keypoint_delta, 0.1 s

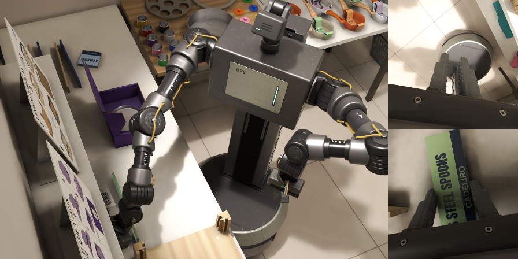R -210 1657 736, -43 85 -32, -60 0 80, 49. L 383 1488 870, 0 100 0, -90 0 43, 16. Base. Camera 1675, 5 79 61, 100 -6 0

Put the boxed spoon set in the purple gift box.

R499492500490500514510500488 L500500500 B500500500
